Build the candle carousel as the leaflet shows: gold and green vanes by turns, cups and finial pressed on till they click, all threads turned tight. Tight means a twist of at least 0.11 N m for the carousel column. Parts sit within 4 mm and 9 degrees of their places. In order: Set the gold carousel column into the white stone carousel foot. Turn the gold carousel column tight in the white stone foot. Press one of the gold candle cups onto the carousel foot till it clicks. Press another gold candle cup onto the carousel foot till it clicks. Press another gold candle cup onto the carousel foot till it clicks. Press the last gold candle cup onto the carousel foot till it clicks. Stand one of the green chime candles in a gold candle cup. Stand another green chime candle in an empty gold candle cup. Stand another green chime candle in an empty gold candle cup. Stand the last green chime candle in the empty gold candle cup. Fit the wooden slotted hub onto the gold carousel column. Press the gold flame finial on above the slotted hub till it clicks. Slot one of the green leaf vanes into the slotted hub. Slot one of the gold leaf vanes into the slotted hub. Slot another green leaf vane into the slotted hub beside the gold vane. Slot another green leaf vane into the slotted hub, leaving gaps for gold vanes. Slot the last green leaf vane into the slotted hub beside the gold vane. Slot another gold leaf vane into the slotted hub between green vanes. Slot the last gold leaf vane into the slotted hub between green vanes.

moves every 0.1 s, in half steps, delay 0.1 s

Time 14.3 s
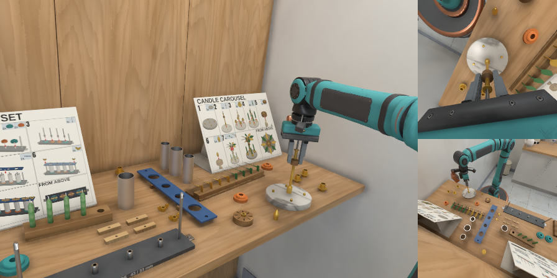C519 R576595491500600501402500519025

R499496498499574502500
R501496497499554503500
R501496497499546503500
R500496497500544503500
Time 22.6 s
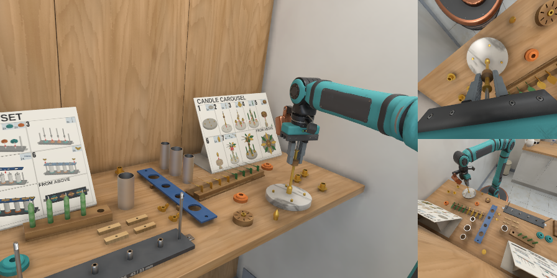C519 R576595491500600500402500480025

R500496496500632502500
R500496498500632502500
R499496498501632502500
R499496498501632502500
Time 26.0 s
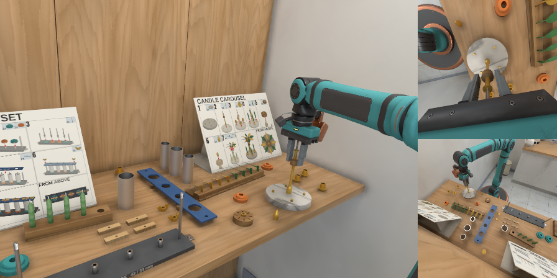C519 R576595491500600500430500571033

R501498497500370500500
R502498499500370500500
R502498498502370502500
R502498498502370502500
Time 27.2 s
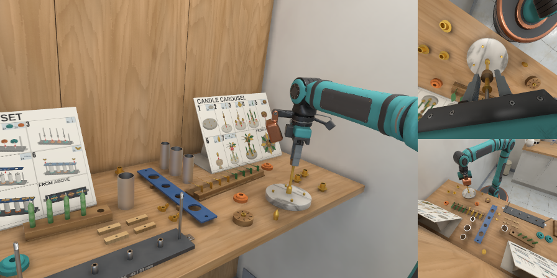C519 R576595491500600500498500400033

R500498498500370500500
R501498498500372500500
R501498498500372500500
R501498499501372499500
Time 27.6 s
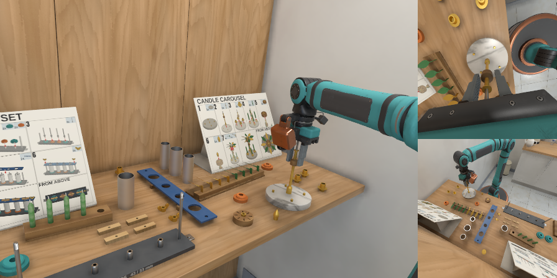C519 R576595491500600500570500428033

R502498499502378499500
R499498498500414500500
R500498498500456500500
hold
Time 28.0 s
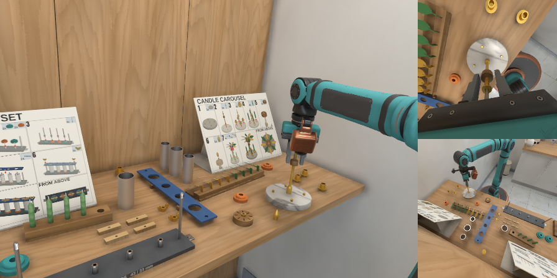C519 R576595491500600500600500491033

R502498498500498500467
hold
hold
hold
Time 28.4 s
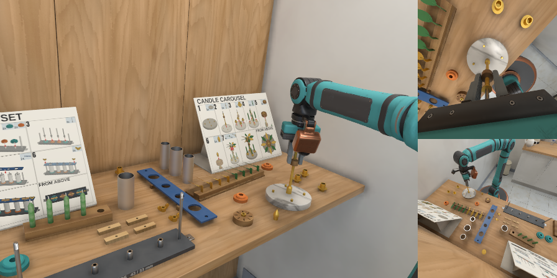C519 R576596491499600500600501497025

hold
hold
R502498498500544500500
R502498498500588500500
R502498498500624500500
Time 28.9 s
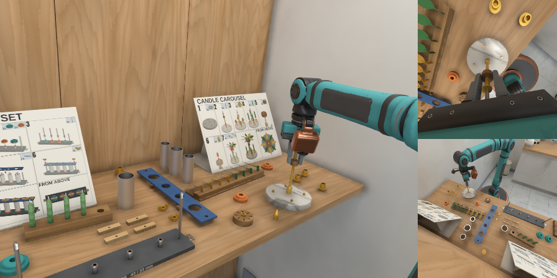C519 R576596491500600500599501485025

R501498498500630500500
R502498499500632500500
R502498499500632500500
R501498499499634501500
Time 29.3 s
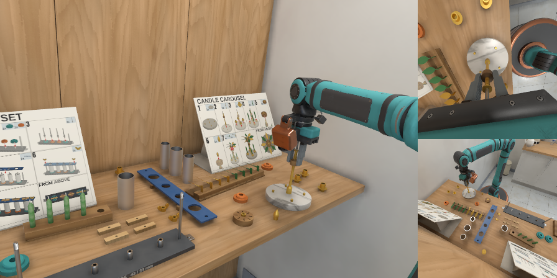C519 R576596491500600501560500420025

R502498497500634500500
R503496497499632502500
R502496498500632500500
R502496498500632500500
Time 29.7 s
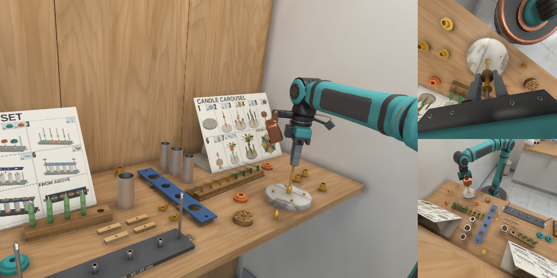C519 R576596491500600500484500401025

R501498498500632500500
R501496497501632502500
R502496499500632500500
R501496498500632500500
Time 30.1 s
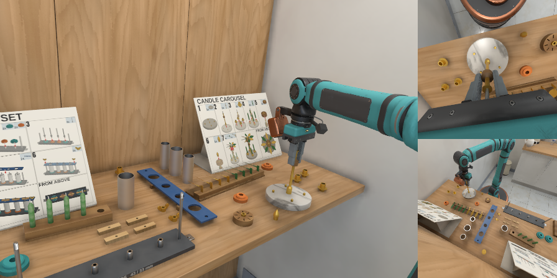C519 R576596491500600500418500443025

R502496497499632502500
R501496496501632503500
R500496498500632502500
R502496498500632500500
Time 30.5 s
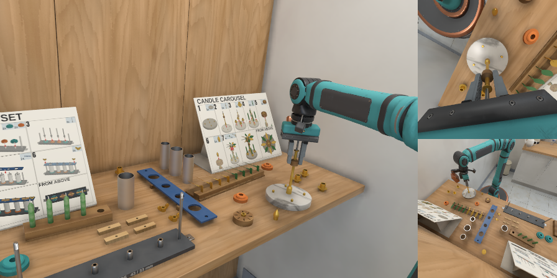C519 R576596491500600500402500519025

R501496498500632500500
R501496497500632500500
R500496497500632500500
R501496498500632500500
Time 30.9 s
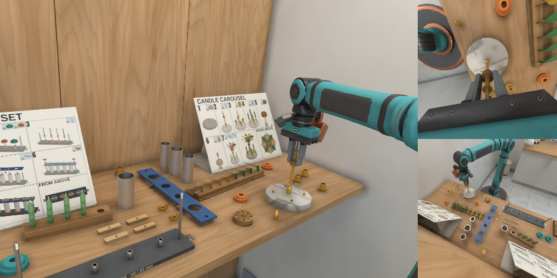C519 R576596491500600500445500584025

R501496498500632500500
R501496498500632500500
R500496498500632500500
R500496498500632500500
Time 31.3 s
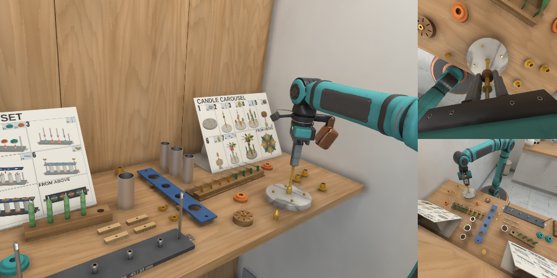C519 R576596491500600500522500598025

R500496500500624500500
R502496499500588500500
hold
hold
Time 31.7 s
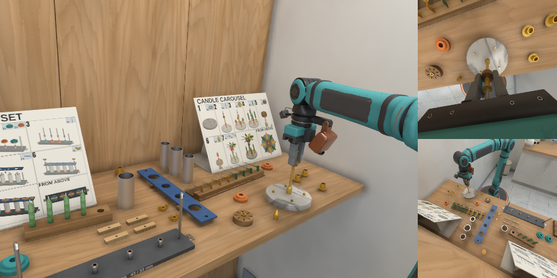C519 R576596491500600500577500564025

hold
hold
R500496500500500500510
R500496500500500500508
hold
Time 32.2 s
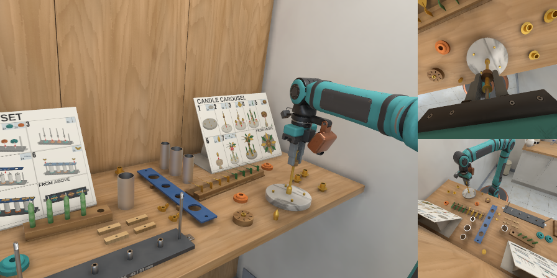C519 R576596491500600500579500562026

hold
R502498497500494500500
R502500497502482501500
R502500497502454501500
